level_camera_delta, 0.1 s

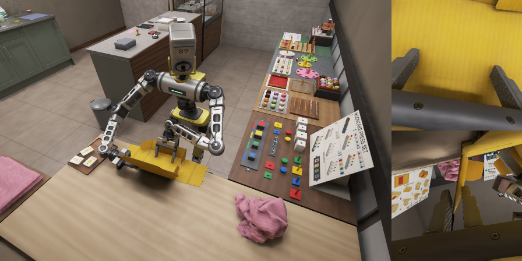R -319 878 641, 92 22 -32, 33 1 94, 15. L -184 912 719, -21 84 -50, -92 0 39, 100. Base. Camera 1780, 0 69 72, 100 0 0

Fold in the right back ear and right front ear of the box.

R505508512500501500493 L498518503504501498501 B500500500
